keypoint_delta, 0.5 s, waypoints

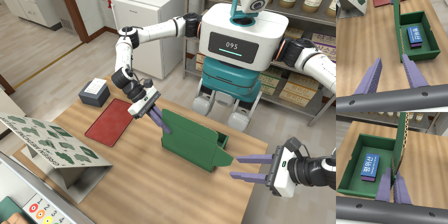R -20 646 442, 61 71 -36, -51 0 -86, 7. L 202 610 264, -60 71 37, 52 0 85, 50. Base. Camera 1620, -3 77 63, 100 4 0

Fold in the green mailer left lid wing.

R501499500495501494503501507 L472535497499500499499499499 B499500500
